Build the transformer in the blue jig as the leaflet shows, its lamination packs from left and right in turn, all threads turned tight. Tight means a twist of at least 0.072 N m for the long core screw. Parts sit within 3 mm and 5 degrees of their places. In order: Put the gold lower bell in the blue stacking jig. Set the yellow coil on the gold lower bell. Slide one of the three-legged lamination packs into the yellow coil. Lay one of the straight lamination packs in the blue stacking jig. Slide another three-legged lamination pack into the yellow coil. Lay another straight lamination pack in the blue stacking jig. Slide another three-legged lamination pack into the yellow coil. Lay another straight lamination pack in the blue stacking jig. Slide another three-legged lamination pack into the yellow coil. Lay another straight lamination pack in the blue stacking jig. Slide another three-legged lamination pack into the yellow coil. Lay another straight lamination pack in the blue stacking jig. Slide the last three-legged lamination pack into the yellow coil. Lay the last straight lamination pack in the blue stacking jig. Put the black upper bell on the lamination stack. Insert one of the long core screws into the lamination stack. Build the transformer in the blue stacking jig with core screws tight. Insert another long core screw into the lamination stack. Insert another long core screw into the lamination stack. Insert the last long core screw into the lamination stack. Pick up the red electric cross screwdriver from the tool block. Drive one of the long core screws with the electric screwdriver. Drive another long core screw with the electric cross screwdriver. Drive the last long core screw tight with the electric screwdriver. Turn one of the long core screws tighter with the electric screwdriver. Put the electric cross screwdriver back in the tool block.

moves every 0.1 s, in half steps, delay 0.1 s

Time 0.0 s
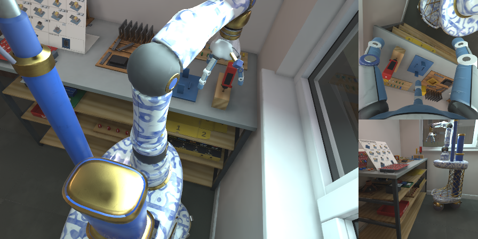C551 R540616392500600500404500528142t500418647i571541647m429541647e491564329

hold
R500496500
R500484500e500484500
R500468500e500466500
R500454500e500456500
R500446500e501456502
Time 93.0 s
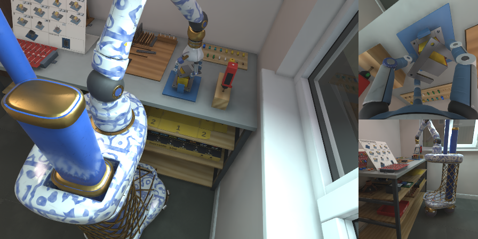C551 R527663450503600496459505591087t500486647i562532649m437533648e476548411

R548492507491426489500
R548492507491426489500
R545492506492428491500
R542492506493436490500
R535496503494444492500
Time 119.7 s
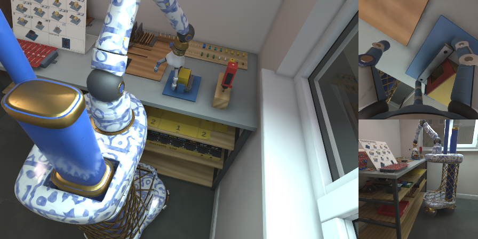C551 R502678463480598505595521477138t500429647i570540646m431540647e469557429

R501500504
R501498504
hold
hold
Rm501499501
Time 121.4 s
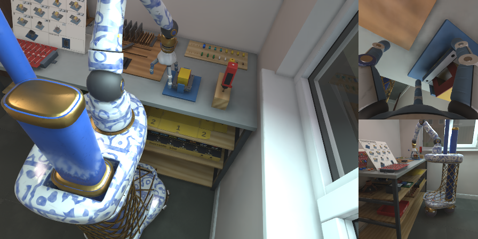C551 R496680463500600500598500478138t500429647i569540647m431540647e456555430

hold
Ri494497501m505497500
Ri490494503m509495502
Ri490494503m509495502
Ri491495501m509495501
Ri493496500m507496500
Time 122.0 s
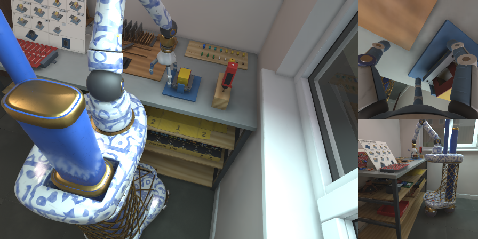C551 R496680464500600500598500478124t500429647i560534649m440535649e456555430

Ri494497500m507496500
Ri494497500m506496500
Ri494497499m506496499
Ri495497499m506497499
Ri495497499m505497499
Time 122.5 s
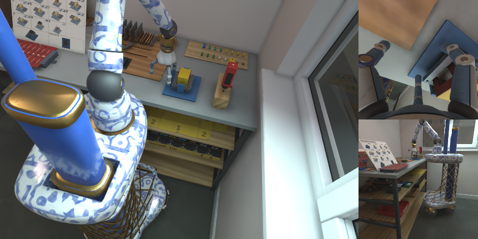C551 R496680464500600500598500478109t500429647i551529649m450529649e456555430

Ri495497498m505497498
Rm503498499
hold
R508500497
R516500495
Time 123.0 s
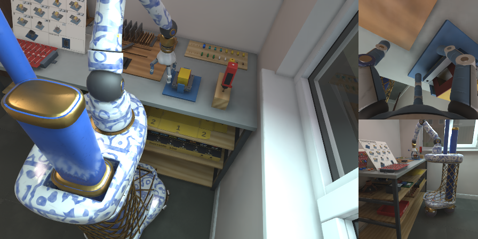C551 R496680464500600500598500478099t500429647i544525647m456525647e456555430

R520500494
R515498497
R506498498
R502500499
hold
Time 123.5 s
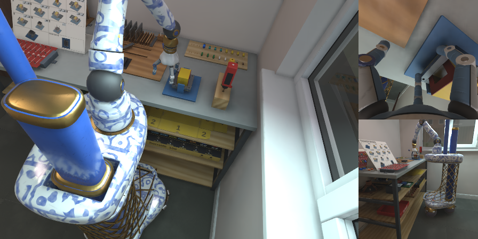C551 R500680463500600500598500478099t500429647i544525646m456525647e458555430

hold
R497484499t500512500i497499500m502499500
R492468503t500518500i493496500m507496500
R489462509t500519500i490494500m510494500
R487466523503502501500t500514500i490494500m510494500
R478476546509502499500t500509500i490494500m511494500
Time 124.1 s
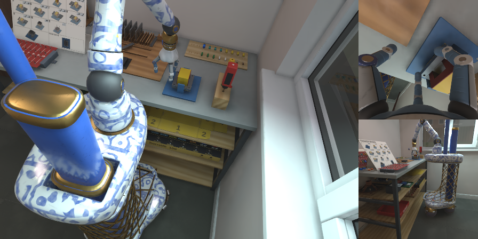C551 R498674464500600501598500478075t500448647i536521647m463521647e455552427

R466484568514502500500t500509500i490494500m511494500
R456490589517500501500t500511500i490494500m511494500
R450490602519502500500t500512500i490494500m511494500
R446490607521502498500t500513500i496498500m505497500
R445490608523502499500t500513500i495497500m505497500
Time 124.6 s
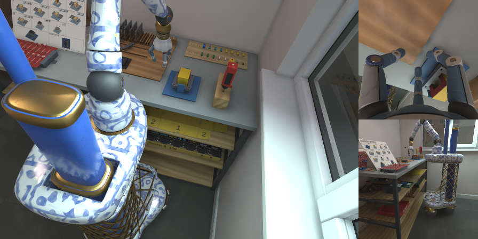C551 R490670482500599512597502477044t500463647i523513647m477513647e451553428

R446490610523502499500t500510500i499500500m502499500
R446490610523502499500t500506497i489494496m511494495
R445490608523500499500t500503500i498499500m501500500
R446490610523500499500t500504499i496498499m504498499
R446490610524502501500t500511497i491494495m510494495
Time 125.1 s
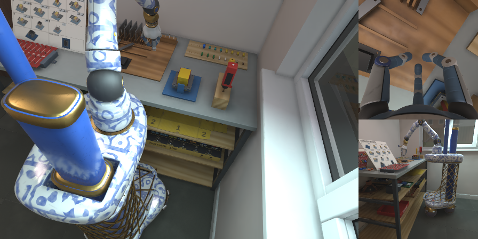C551 R476668511502595530597505476022t500477646i515509645m486508645e445559434

R444490611524502501500t500499500i502501500m498501500
R446490610523502499500t500498501i505503502m494503502
R448490606523502499500t500496502
R451492600522502500500
R457492588519502500500
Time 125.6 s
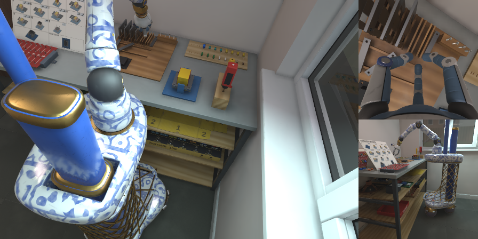C551 R461665543503587549596510475025t500479646i517510646m483510646e437572445

R467494570516500499500
R477496549512500499500
R489496524507500500500
hold
hold
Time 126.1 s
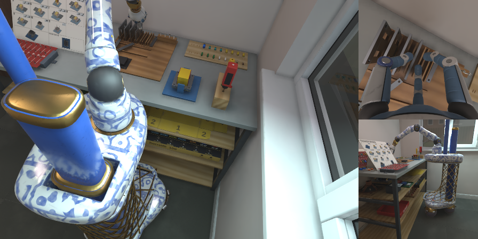C551 R454663556504582557596512476026t500479646i518511646m482510646e435578448

hold
R502514499
R501528497503500501500
R501536497
R501536497
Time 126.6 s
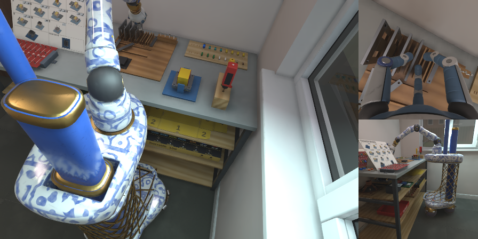C551 R454667556504581558596512476026t500479646i518511646m482510646e436579449

R500530500
R500522500
R500512500
hold
hold
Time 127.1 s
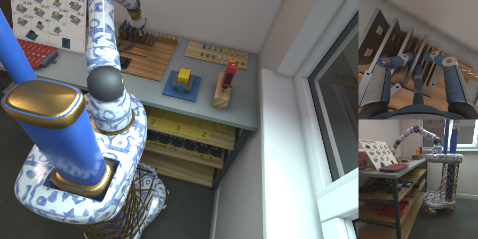C551 R454673556504581558596512476026t500479646i518511646m482510646e437581451

hold
Rt500504500i497498500m504498500
hold
Rt500504500i496498500m504498500
Rt500504500i496498500m504498500
Rt500504500i496498500m504498500
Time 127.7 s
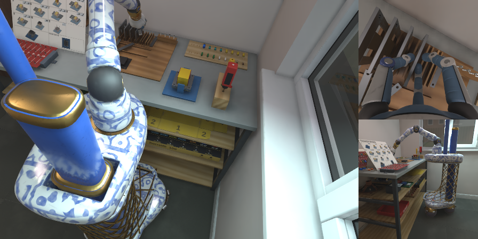C551 R454673556504581558596512476016t500484646i514508646m486508647e437582451

Rt500505500i496498500m504497500
Rt500499500i496498500m504497500
Ri496497500m505497500
Ri496497500m505497499
Ri496497500m505496499
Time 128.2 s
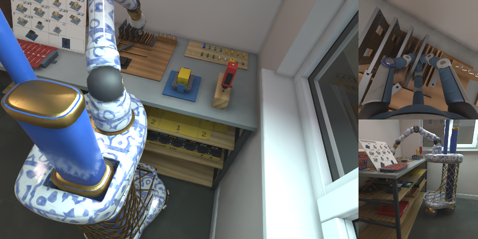C551 R454673556504581558596512476008t500483647i509505647m492505647e437582451

Ri496498500m505497500
Rt500505498i495497497m506496497
Rt500515493i483491488m517490487
Rt500524486i473485476m527484475
Rt500526484i471484473m529483472
Ri471484474m529483473
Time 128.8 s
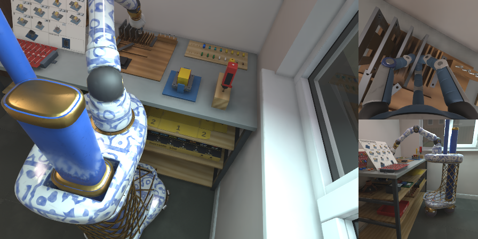C551 R454673556504581558596512476001t500486646i506502645m495503646e437582451

hold
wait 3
R497496499
hold
hold
hold
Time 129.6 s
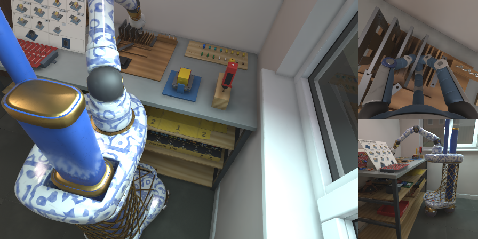C551 R454673556504581558596512476001t500486646i505503645m496503646e436582451

R500480500
R500460500
R499432498
R499412496e485466477
R505406489499500496500
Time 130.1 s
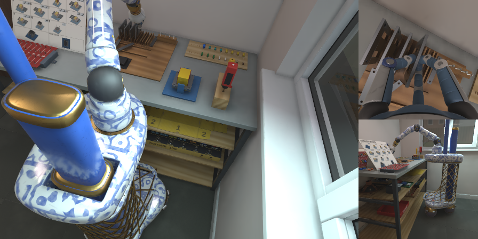C551 R454661556504581558596512476001t500487645i505503645m496503646e434577447

R511414481497500492500
R525440457493502483500
R538466434490504473500
R548486416488506467500
R552496408486508464500
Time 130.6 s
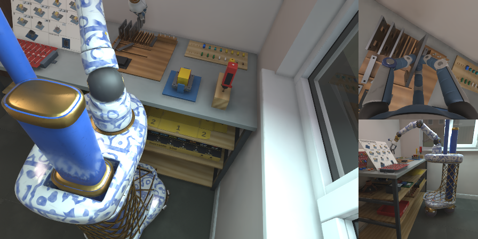C551 R460648545516583554597497475001t500487645i505503645m496503646e429569440

R555502406485508462500
R554506404484508461500
R556508403485508459500
R556510403485508459500
R557512405484508461500
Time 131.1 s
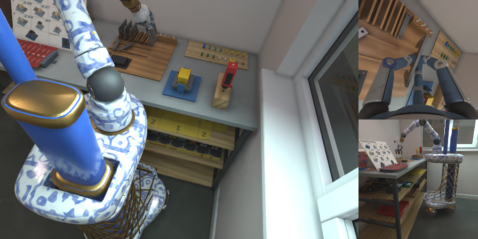C551 R476649518549577541587460471001t500487645i505503645m496503646e410567428

R555512406484508461500
R556514403484508461500
R556514403485508459500
R556514403485508459500
R558514402485508459500
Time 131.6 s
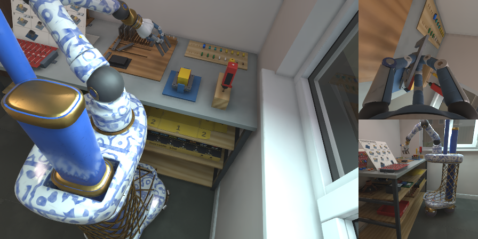C551 R491653493574561528567430474001t500487645i505503645m495503646e393580423

R557514405484506461500
R557514405484506461500
R554516407485508462500
R551514411486508464500
R540510430488506472500
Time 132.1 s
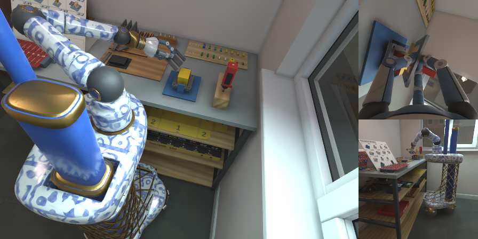C551 R506656469592536517539410482000t500487645i505503645m495503646e380606422

R530506451494504480500
R515504476495502489500
hold
hold
hold
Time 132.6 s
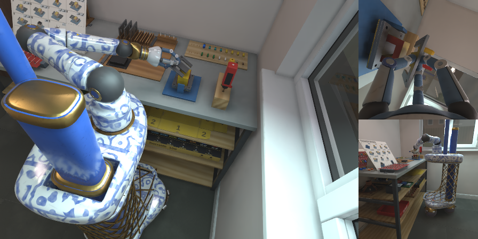C551 R510657463595528514530406485000t500487645i505503645m495503646e379616422

R502498499
hold
R501506497
R499522498502500499500
R500532500
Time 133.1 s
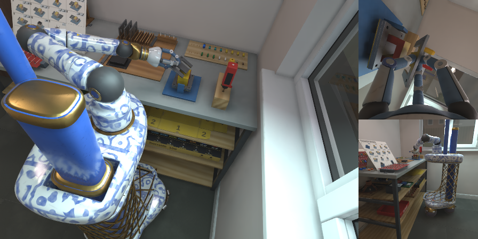C551 R510659462595528514530406484000t500487645i505503645m495503646e379618422

R501532502
R500530500501500502500
R500528500
R502522499
hold
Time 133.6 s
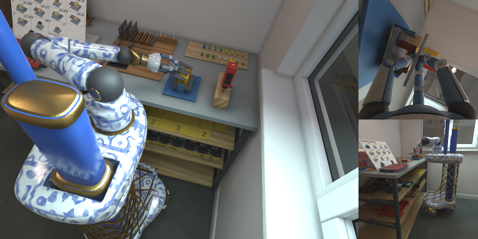C551 R510666463595527514529406484002t500486646i506503646m497504646e379625422

R502504499
hold
hold
R503502501t500491500i502502499m495500499
Rt500489499i506505500m492502500
Rt500491498i515511507m483507507
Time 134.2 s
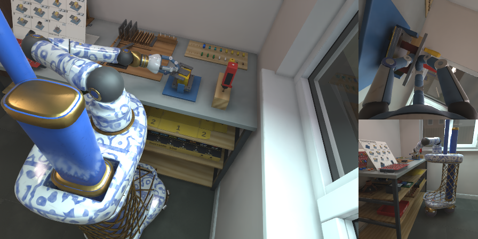C551 R510666462595527514529406484006t500482646i508502645m495505645e379625422

R500500500501500502500t500494499i515510506m483507506
Rt500502501i516509505m482507505
Rt500504501i517510503m482508503
Rt500504501i517510502m483510502
Ri517510501m483511501
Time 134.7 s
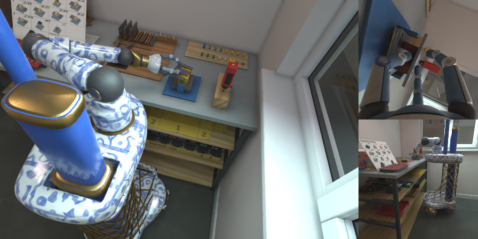C551 R510667462595528515530406483045t500478646i530518653m470516652e379625422

Ri517510500m483511500
Ri517510499m483511499
Ri517510497m483511497
Ri515509496m484510496
Ri513508495m485509495
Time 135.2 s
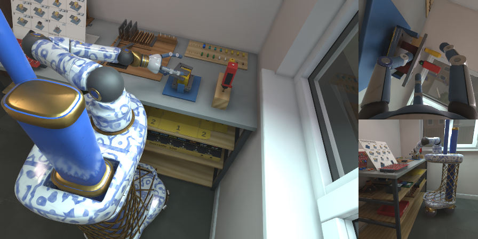C551 R510667463595528515530406483080t500479646i554531652m447531652e379625422

Ri511506496m488507496
R500500500m493504497
hold
Ri502501499
hold
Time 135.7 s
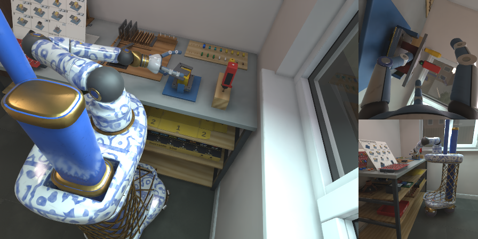C551 R510667463595528515530406483105t500479646i569540647m431540647e379625422

hold
R487500509
R472500516
R471498514500502507500
R481494510499506517500
R493492507501510531500
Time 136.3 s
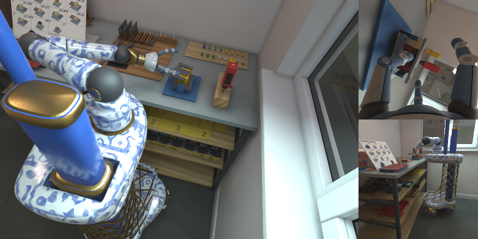C551 R505667465594531514533407483105t500479646i570540647m431540647e378623420

R497488507503512541500
R501486504504514550500
R502486503502516554500
R504486502503516555500
R504486502503516555500
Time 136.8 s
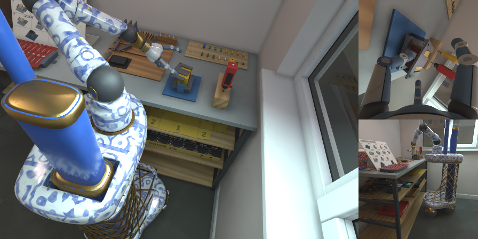C551 R504665466572569503568431474105t500479646i570540647m431540647e400577429

R506488501503516555500
R509490499503516555500
R511492498504516557500
R512492497504516557500
R512494497505516554500
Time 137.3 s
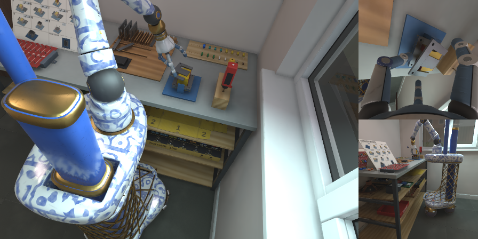C551 R505663466531595499587471461105t500479646i570540647m431540647e436554426

R511496498504514550500
R508498497502510539500
R506498498502508528500
R502500499501504516500
hold
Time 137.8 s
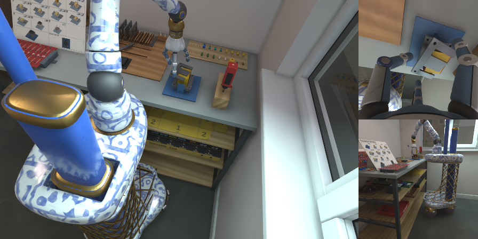C551 R506662465501600500588499453105t500479646i570540647m431540647e452552426

hold
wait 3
R499502498
hold
hold
hold
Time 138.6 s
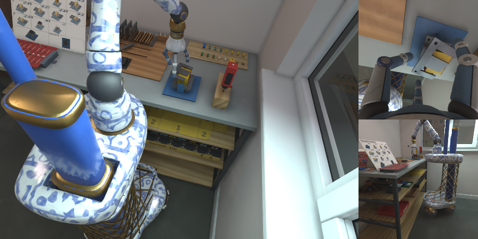C551 R506663465500600500588500453105t500479646i570540647m431540647e452552426

R503508498500498500500
R507516496500496500500
R508520497500496500500
R508516497
R503508498
hold
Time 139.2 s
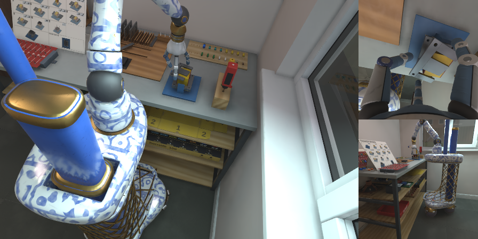C551 R507666464500600500589500455105t500479646i570540647m431540647e454554428

R500500500
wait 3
Rt500507501i495497501m506496502
Ri490494503m510494503
Rt500506500i490494502m510494502
Ri491495501m508495501
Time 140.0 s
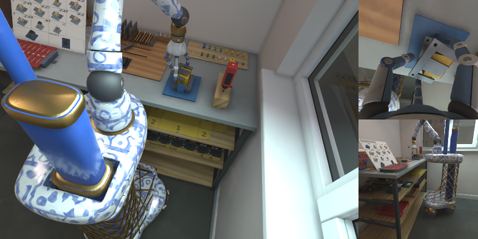C551 R507667464500600500589500455092t500485647i564537648m437536648e454554428

Ri488494502m510495502
Ri484494503m514495502
Ri481494503
Ri481496502
Ri482497502m515497502
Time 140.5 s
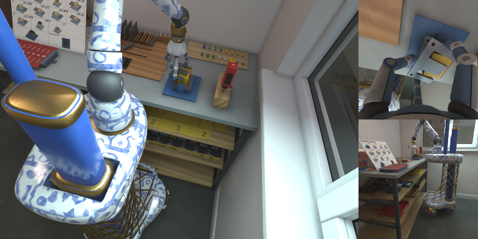C551 R507667464500600500589500455087t500486647i562532648m437533648e454554428

Ri482498502
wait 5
R500498500
hold
hold
R496488501500496500500
R486480500500494500500
R462482501500486500500
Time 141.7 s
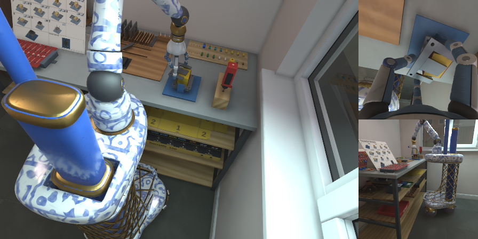C551 R506665464500600500590500457087t500486647i561532649m436532648e454553427

R443490504499478498500
R443504504499476498500
R456518503497482499500
R477538501498490501500
R491550501
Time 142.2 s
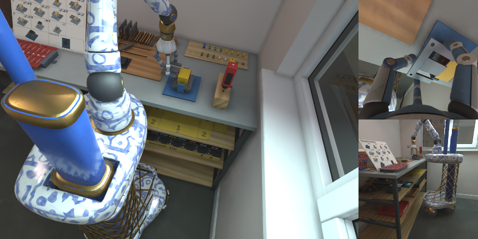C551 R494668465500600499596499472087t500486647i561532649m436532648e449551425

R499548498
R502536499
R500518500
hold
hold
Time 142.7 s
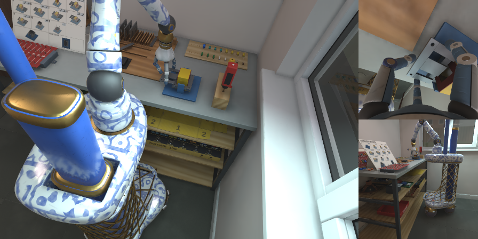C551 R494677465500600499596500472087t500486647i561532649m436532648e451555430

hold
R503498498502498499500
R508500497504498499500
R509500496
R512500497
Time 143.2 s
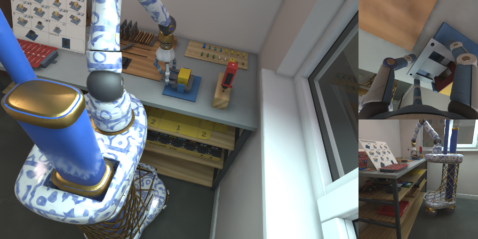C551 R495677465500600501596500473087t500486647i561532649m436532648e453554429

R517498496
R518498495
R514498496
R509498499
R507496500
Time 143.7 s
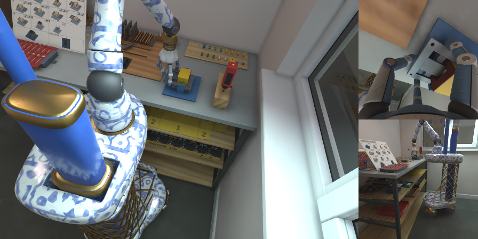C551 R499677464500600501596501473087t500486647i561532649m436532648e455555430

R509496499
R514498496500496500500
R518498491500494500500
R522498490501494497500
R521498491501496497500
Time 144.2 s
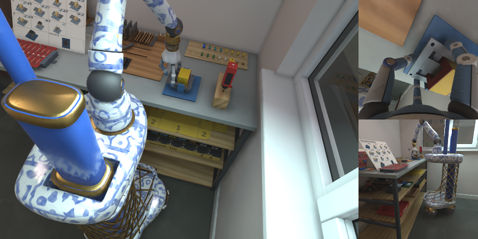C551 R503677463500600501597500476087t500486647i561533649m436532648e457555430

R513498494500496500500
hold
R502498499
hold
Ri502501501m498501501
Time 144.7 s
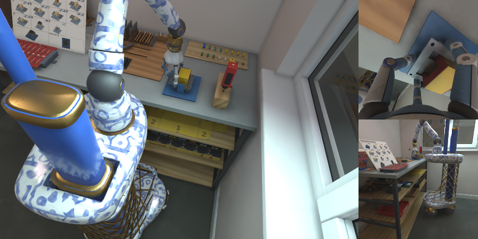C551 R504677462500600501597501478087t500486647i561533649m436532648e459555430

Ri500500502m501499502
Ri498499503m503498503
Ri498499502m502499502
Ri501501500m500501501
Ri506505498m496504499
Ri510507496m492507497
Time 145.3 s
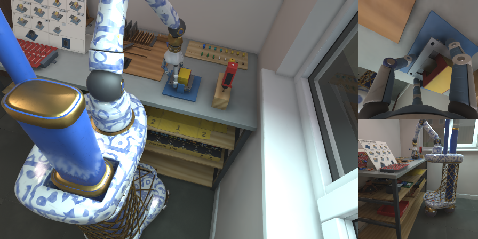C551 R504677462500600501597500477090t500486647i563534650m434533650e458555429

R500502500i507505497m494505497
Ri502502498m498503498
Rm501502499
Rm502501499
hold
hold
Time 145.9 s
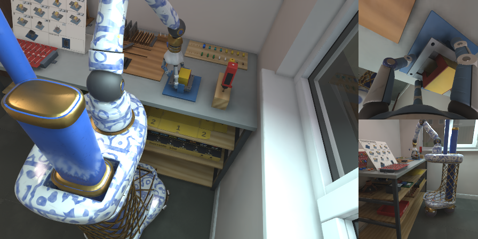C551 R504677462500600501597500477099t500487646i570539647m431539647e458555430

R487500502m500501500
R474502505
R458504509i500501500
R449504510497500499500
R453504509
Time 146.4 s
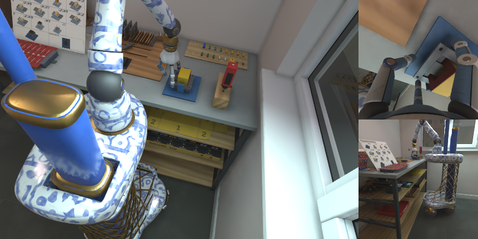C551 R497678463500600501597500477100t500486647i570540647m430540647e454554429

R466502506
R483502504
R494500502
hold
hold
Ri499500499m503499499
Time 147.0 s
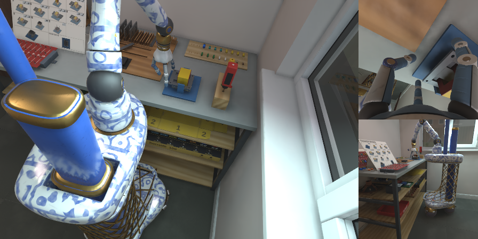C551 R492678464500600500597500477100t500487646i570540647m431540647e451554429

Ri491495502m510495502
Ri491495502m511494502
Ri490494502m511493502
Ri492495501m509495501
Ri493496500m508495500
Ri493496500m507496499
